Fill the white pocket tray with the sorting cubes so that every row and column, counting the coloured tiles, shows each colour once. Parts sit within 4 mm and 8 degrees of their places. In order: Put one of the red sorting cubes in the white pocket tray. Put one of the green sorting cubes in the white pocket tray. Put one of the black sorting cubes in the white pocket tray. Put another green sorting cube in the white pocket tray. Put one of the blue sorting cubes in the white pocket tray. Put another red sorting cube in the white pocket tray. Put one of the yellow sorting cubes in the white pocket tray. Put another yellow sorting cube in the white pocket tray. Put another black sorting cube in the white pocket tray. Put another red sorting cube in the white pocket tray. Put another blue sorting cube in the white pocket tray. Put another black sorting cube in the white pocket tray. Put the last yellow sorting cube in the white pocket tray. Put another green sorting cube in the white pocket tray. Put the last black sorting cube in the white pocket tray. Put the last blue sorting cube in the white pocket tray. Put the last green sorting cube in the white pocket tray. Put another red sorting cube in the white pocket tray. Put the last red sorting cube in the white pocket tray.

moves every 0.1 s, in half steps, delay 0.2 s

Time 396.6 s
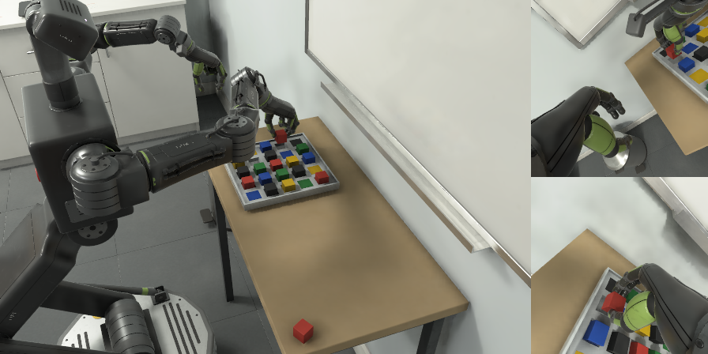C538 R507713579500600501595500531025t515526624i523566625m506566625r490542556l478542551e480661492 L453691614500600499405499469037t515479624i523427625m506427625r490459566l479461559e356653624

R499520497
R499522497
R499520497
R499512497
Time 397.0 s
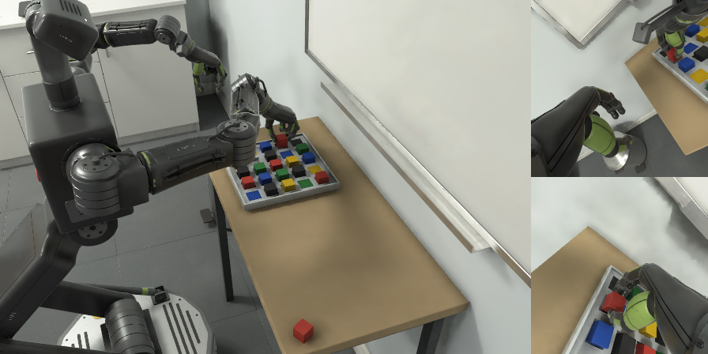C538 R507718579500600502595499531025t515526624i523566625m506566625r490542556l478542551e480664492 L453691614500600499405499469037t515479624i523427625m506427625r490459566l479461559e356653624

hold
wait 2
R499498497t500510498i500495499m500495498
Rt500501500i500499500m500499500
Rt500498500i500502500m500502500
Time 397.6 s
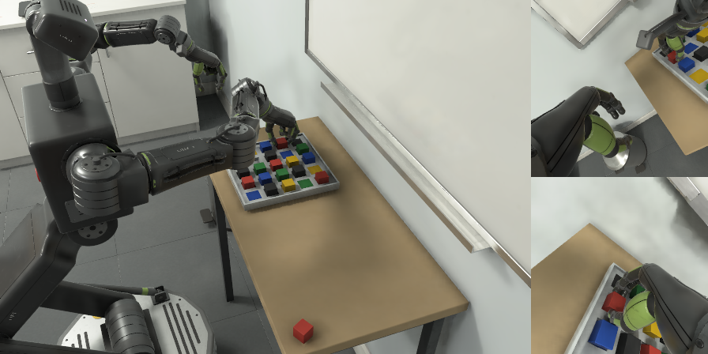C538 R507720578500600502595499531025t515526624i523566625m506566625r490542556l478542551e480665492 L453691614500600499405499469037t515479624i523427625m506427625r490459566l479461559e356653624

R500496496t500496500i500504500m500504500
R500480485
R499464470t500498500i500503500m500503500e521478470
R501462444502498501500i500502500m500502500r500498503l500500503e536478443
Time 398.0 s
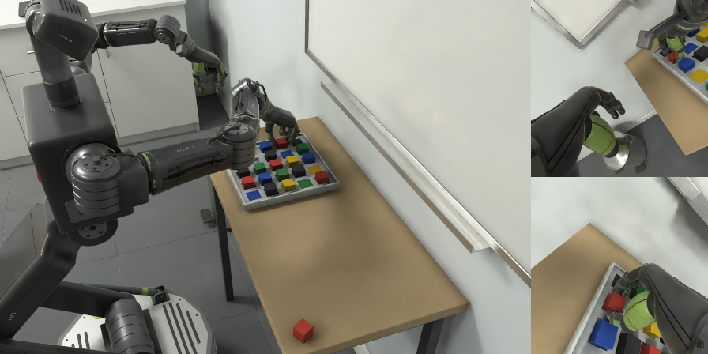C538 R507719578500600501595499531032t515523624i524569626m506569625r490542556l478542551e481665491 L453691614500600499405499469037t515479624i523427625m506427625r490459566l479461559e356653624

R502466421500494500500r500499506l501498505e544482425
R503476402500492500500l501497506e545490406
R503486393499492502500r500500503l500499503e540490397
R504494389499490502500r500500502l500500502
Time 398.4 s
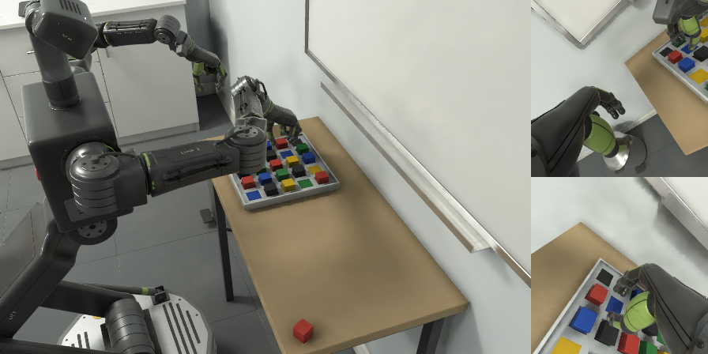C538 R507712565501600502594498534035t515522624i524571626m506572625r490540560l478541555e490661474 L453691614500600499405499469037t515479624i523427625m506427625r490459566l479461559e356652624

R502498389497490501500r500500502l500500502
R502498389497490501500
R503498387499490502500r500500502
R503500387499490502500r500500502l501500501e496492384
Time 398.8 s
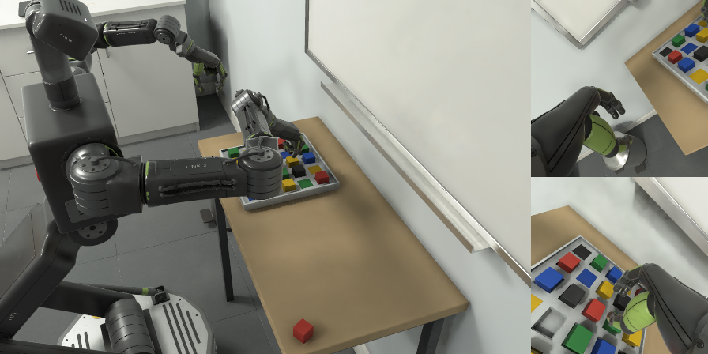C538 R508711542501600502592499540035t515522624i524571626m506572625r490541563l478540558e495660450 L453691614500600499405500469037t515479624i523427625m506427625r490459566l479461559e356652624

R502500389499492502500
R504498389498492499500l501499501
R504498389498490499500
R504498389499490502500
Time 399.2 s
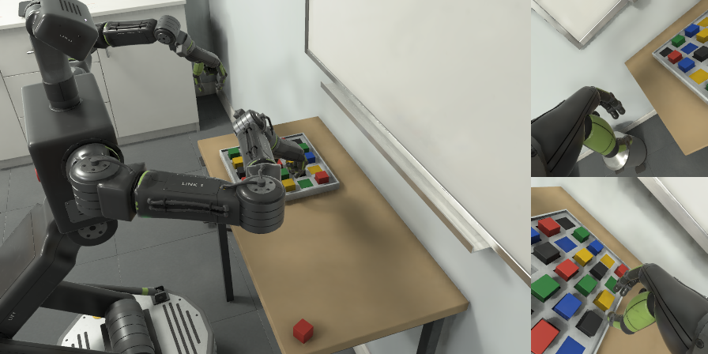C538 R509711518500600502589499546035t515522624i524571626m506572625r490541565l479540559e493659424 L453691614500600499405500469037t515479624i523427625m506427625r490459566l479461559e356652624

R502500389499492502500e447490392
R502500390500492500500e437484394
R503498391500490500500e427492399
R504498389499490502500e419494407
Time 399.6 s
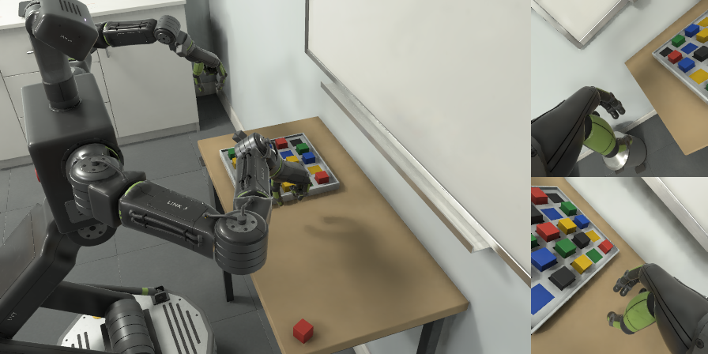C538 R511711494500600501585499552035t515522624i524571626m506572625r490540566l479539560e481658400 L453691614500600499405499469037t515479624i523427625m506427625r490459566l479461559e356652624

R502498389497490501500
R503498391498492499500
R503500391500492500500
R504498389500490500500
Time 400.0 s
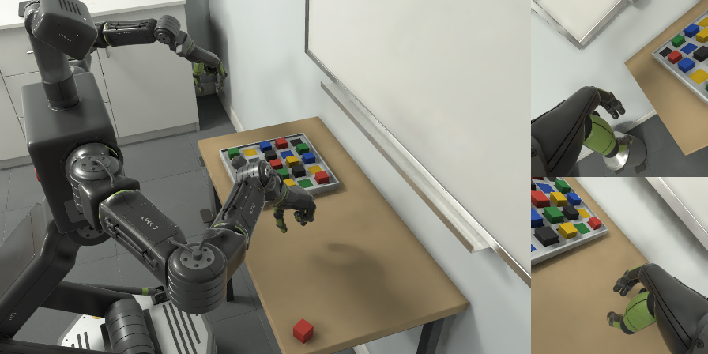C538 R512711470500600501581500558035t515522624i524571626m506572625r490540566l479539560e463656381 L453691614500600499405499469037t515479624i523427625m506427625r490459566l479461559e356652624

R504498389500490500500
R503498391499492502500
R503500391497492501500e429498473
R505500392498490499500e437502479
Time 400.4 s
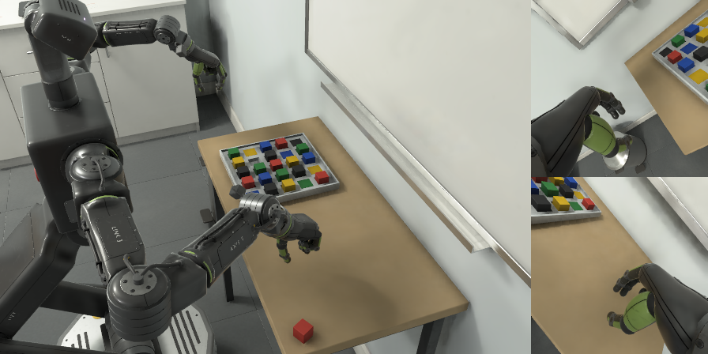C538 R513711446500600501577500563035t515522624i524571626m506572625r490540566l479539560e444654371 L453690613500600499405500469037t515479624i523427625m506427625r490459566l479461559e356652624

R504502394498490499500e447500487
R503504402500490500500e461500490
R502512415499490502500
R504514437498492499500
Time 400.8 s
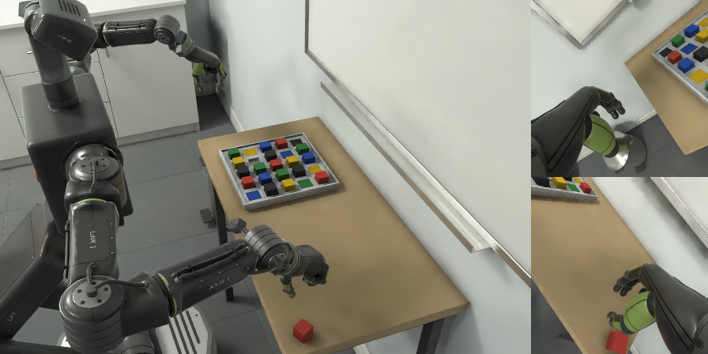C538 R514711423500600500573500568035t515522624i524571626m506572625r490540566l479539560e432654368 L453690613500600499405500469037t515479624i523427625m506427625r490459566l479461559e356652624

R502518458498494499500
R501510477
hold
hold
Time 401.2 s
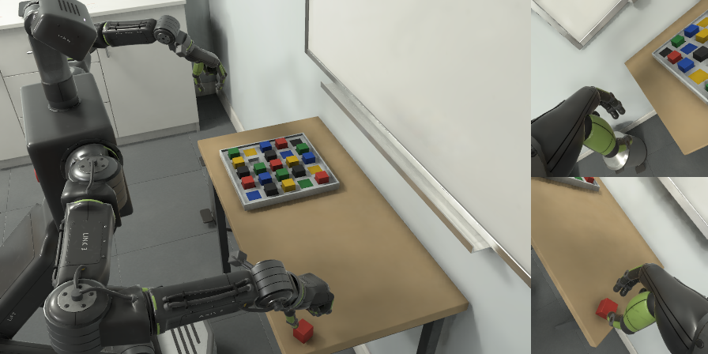C538 R514714410500600500569500572035t515522624i524571626m506572625r490540566l479539560e429654367 L453690613500600499405500469037t515479624i523427625m506427625r490459566l479461559e356652624

hold
hold
R501500503
R502500505
hold
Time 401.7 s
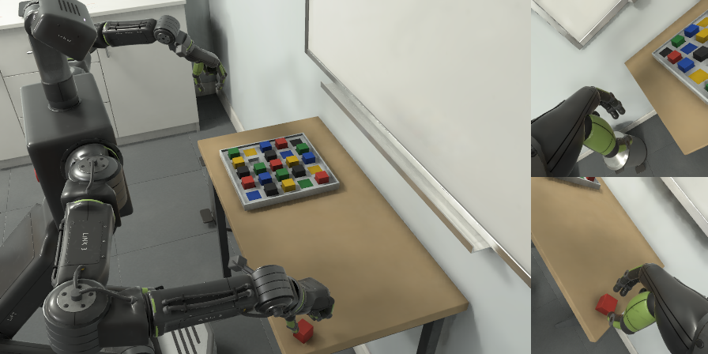C538 R514715410500600500569500572035t515522624i524571626m506572625r490540566l479539560e429654367 L453690613500600499405500469037t515479624i523427625m506427625r490459566l479461559e356652624

hold
R499500502
hold
Rt500497500i500503500m500503500
R498506499
R496514498499500502500
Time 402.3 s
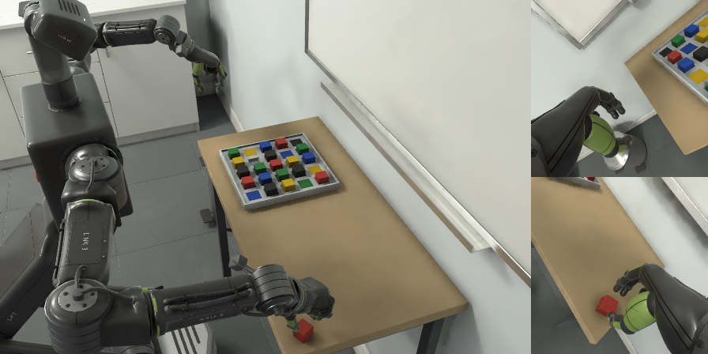C538 R514715411500600500569500572036t515521624i524572626m506572625r490540566l479539560e430654367 L453690613500600499405500469037t515479624i523427625m506427625r490459566l479461559e356652624

R498524499
R499528502
R499520502
R502506501
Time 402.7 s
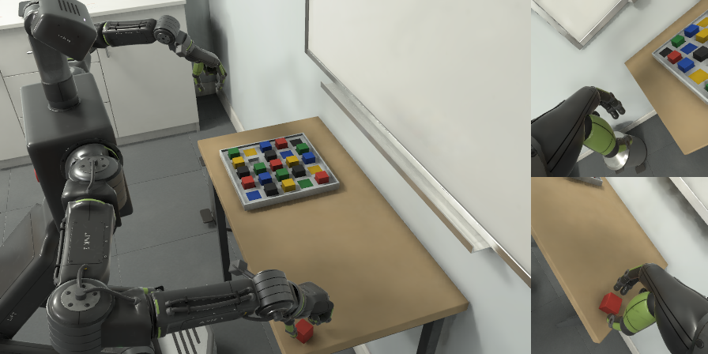C538 R514720410499600500569501572041t515519624i524574626m506575625r490540566l479539560e431654368 L453690613500600499405500469037t515479624i523427625m506427625r490459566l479461559e356652624

hold
hold
R499500502t500505500i500495500m500495500
Rt501503500i500497500m500497500
R500500500t501507499i500496499m500497499r500500499l500500499
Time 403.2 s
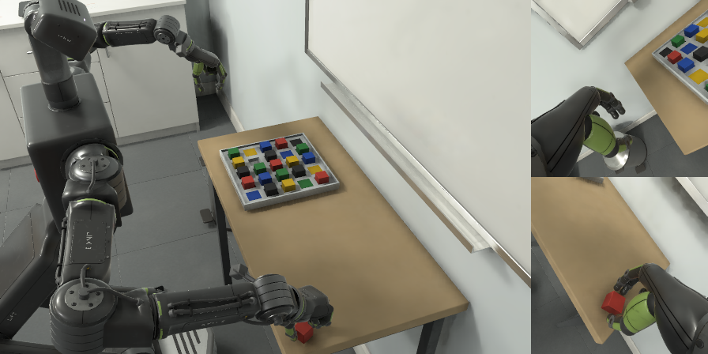C538 R514721410499600500569501572039t515520624i524573626m506574625r490540566l479539560e431654368 L453690613500600499405500469037t515479624i523427625m506427625r490459566l479461559e356652624

Rt500504500i500495500m500495500r500500501l500501500
Ri500495500l500501500
Rt500502500i500496500m500496500r500500501l500500501
Rt500501500i500499500m500499500
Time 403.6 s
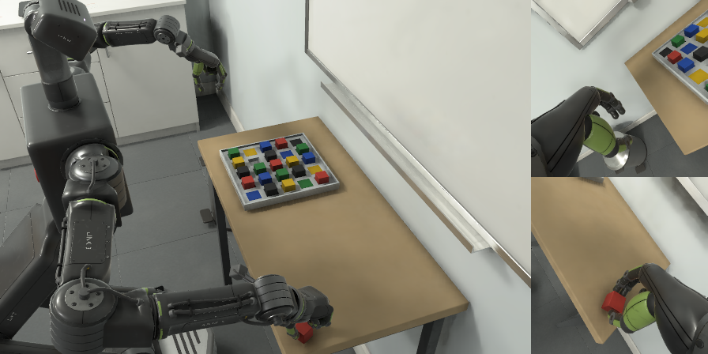C538 R514721410499600500569501572029t515525624i524568626m506568625r490540566l479539560e431654368 L453690613500600499405500469037t515479624i523427625m506427625r490459566l479461559e356652624

R499496502t501510498i499496499m500496498r500500498l500500498
R499480508t502518496i499492498m500493497r500500497l501500497
R498460516500498500500t502521494i499490497m499491496
R492448540500492500500r500500497l501501497
R488446562500486500500t501520494i498488497m499489497r500500497
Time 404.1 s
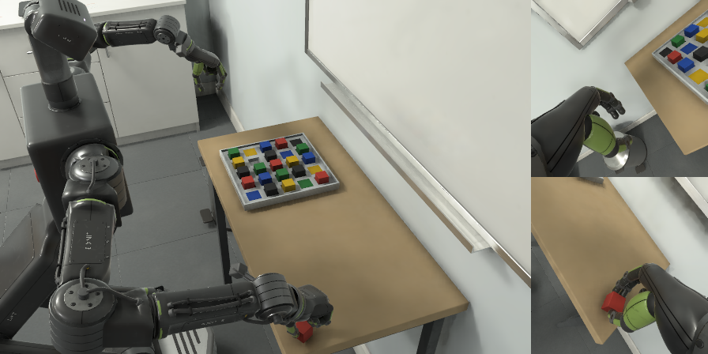C538 R514718411499600500569501572026t515527624i524567625m507567625r490540564l479539558e430654367 L453690613500600499405500469037t515479624i523427625m506427625r490459566l479461559e356652624

R485458585500482500500l500500498
R483472599500480500500r500500497l500500498
R483486605500478500500
R482494607500478500500m500490496r500501497l500501498
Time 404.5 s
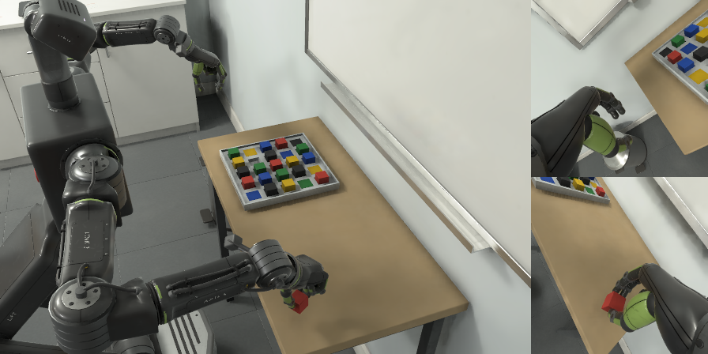C538 R511709426499600500561501579025t515527624i523566626m506566625r490540561l479540555e435653368 L453690613500600500405500469037t515479624i523427625m506427625r490459566l479461559e356652624

R480498606500478500500
R480498606502478501500r500501498l500501498
R480498606502478501500
R480500606500478500500
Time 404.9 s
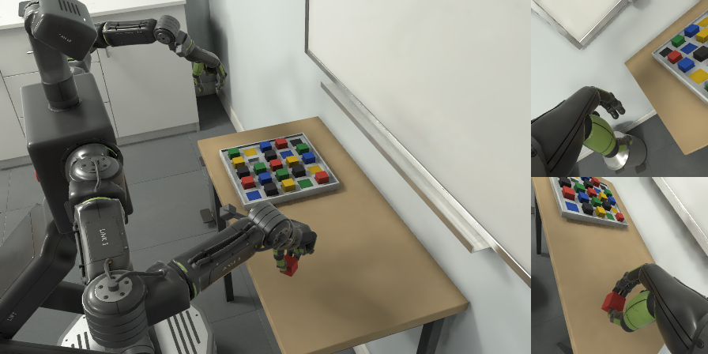C538 R507707449500600499547501588025t515527624i523566626m506566625r490541558l478541553e448654373 L453690613500600499405500469037t515479624i523427625m506427625r490459566l479461559e356652624

R481500605500478500500r500501499l500501499e581504546
R481500605500478500500e580500552
R483498605501480498500e578500562
R480498606502480501500i499489497r500501499e575504570
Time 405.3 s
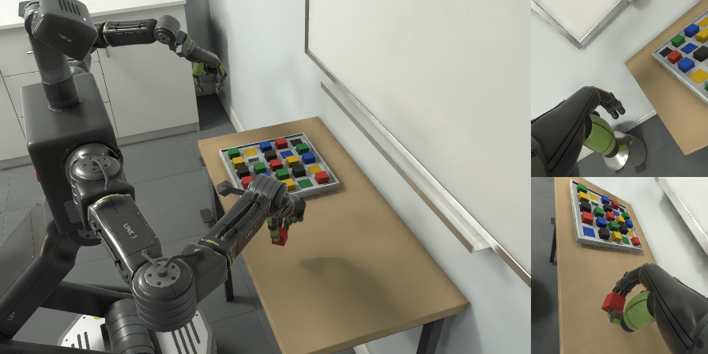C538 R502708472499600499531501595025t515527624i523566626m506566625r490542557l478542551e465655383 L453690613500600500405500469037t515479624i523427625m506427625r490459566l479461559e356652624

R480496606502478501500e572504577
R481498605501478498500e568502586
R481500605501478498500e561500588
R479498604502478501500
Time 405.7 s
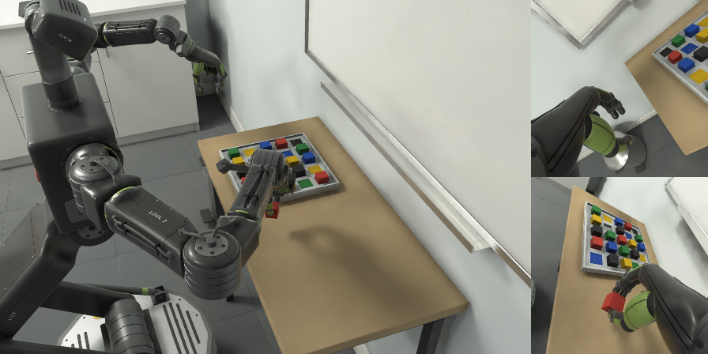C538 R498708495499600499516501599025t515527624i524566626m506566625r490543556l478542551e481656400 L453690614500600499405500469037t515479624i523427625m506427625r490459566l479461559e356652624

R479498604502480501500
R480498602501480498500
R479498604501478498500
R479498604503478499500e524498605
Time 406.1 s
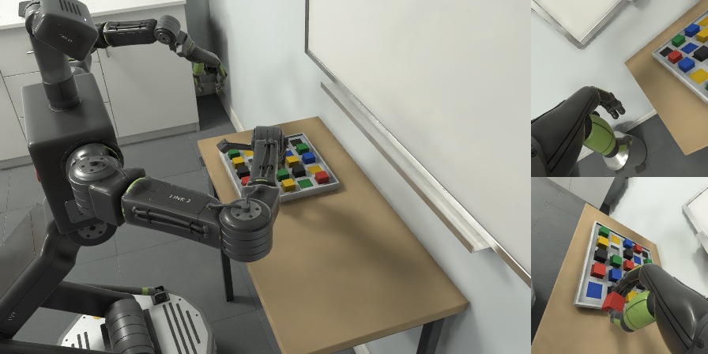C538 R494708518499600499500501600025t515527624i524566626m506566625r490543556l478542551e492657422 L453691614500600499405499469037t515479624i523427625m506427625r490459566l479461559e356652624

R480500602503478499500
R483500601501480498500
R482506592500480500500
R485510580502480501500
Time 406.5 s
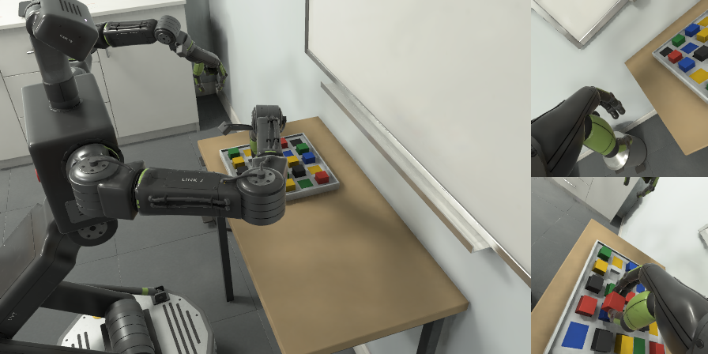C538 R490708541500600499483501599025t515527624i524566626m506566625r490543556l478542551e496658446 L453691614500600499405499469037t515479624i523427625m506427625r490459566l479461559e356653624

R489514558503484499500
R491518537503488499500
R495512517
hold
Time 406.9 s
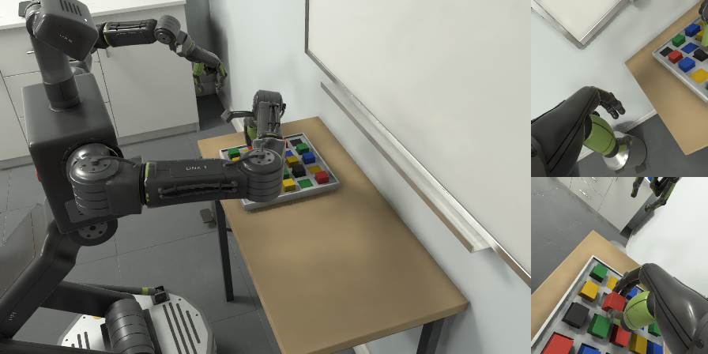C538 R486711557500600499470501595025t515527624i524566626m506566625r490543556l478542551e494662461 L453691614500600499405499469037t515479624i523427625m506427625r490459566l479461559e356653624

hold
hold
hold
hold
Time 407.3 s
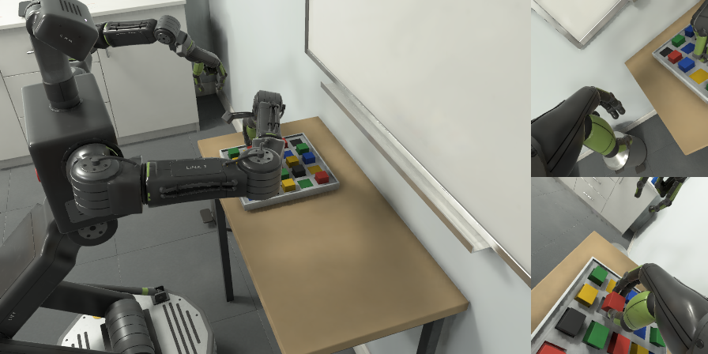C538 R486712559500600500468500595025t515527624i524566626m506566625r490543556l478542551e494662461 L453691614500600499405500469037t515479624i523427625m506427625r490459566l479461559e356653624

R499496493
hold
hold
hold
R502514501499500502500
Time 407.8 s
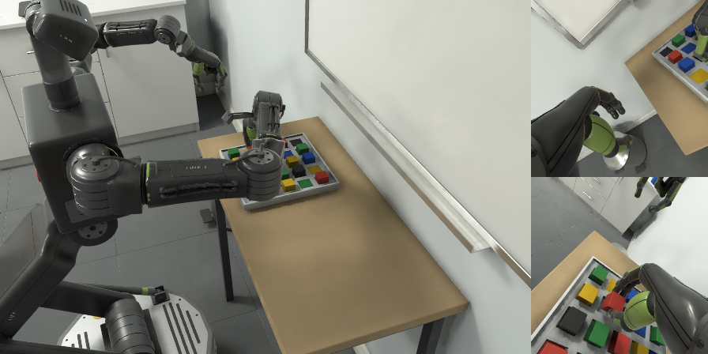C538 R486712558500600500469500595025t515527624i524566626m506566625r490543556l478542551e494662461 L453691614500600499405499469037t515479624i523427625m506427625r490459566l479461559e356653624

R504530502498500504500e496514509
R503534499e497512507
R499524497
R497512497
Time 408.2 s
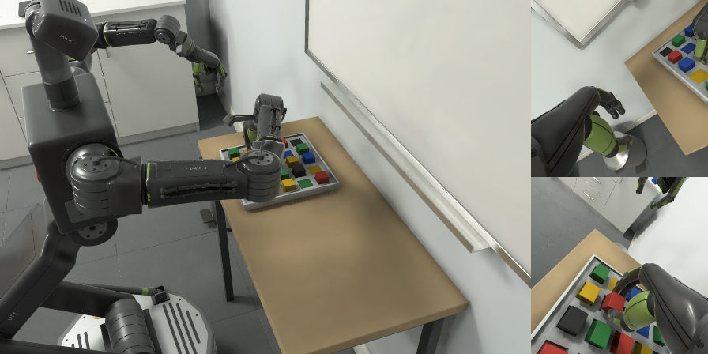C538 R487716559498600499469500595025t515527624i524566626m506566625r490543556l478542551e493664462 L453691614500600499405500469037t515479624i523427625m506427625r490459566l479461559e356652624

R499502497
hold
hold
Rt501516496i499492498m500493498
